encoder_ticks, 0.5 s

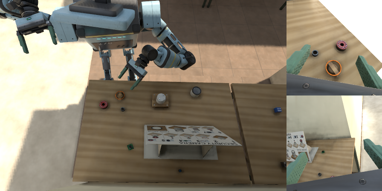R joints 48 112 42 134 -81 62 59, 381 -269 453, 92 22 -33, 19 -98 -10, 110. L joints 81 42 -42 142 -123 72 31, 436 62 171, 52 -69 -51, -79 -61 2, 90. Torso joints 380. Base. Camera 903 77 1016, -40 7 -91, 13 99 2
2591,3323,2522,3577,1125,2748,2722,110,2966,2527,1574,3667,647,2865,2399,90,380,0,0,2048

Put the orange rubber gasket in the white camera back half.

2591,3322,2522,3577,1125,2748,2722,110,2996,2373,1429,3631,461,3114,2604,81,380,0,0,2048
